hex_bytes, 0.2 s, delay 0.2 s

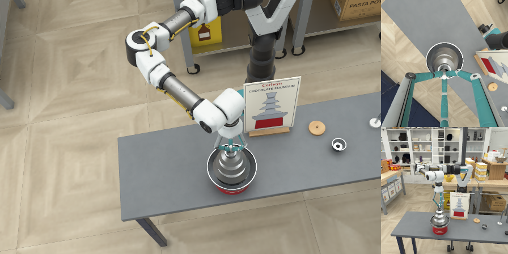R 10 1221 574, 0 100 0, 87 0 49, 7, tips 0 -10 198, 8 5 199, -8 5 199. Base. Camera 1519, -10 87 48, 99 11 0

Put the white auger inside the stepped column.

8068097D7800800800F228007D880283882680E7C982680F800800800
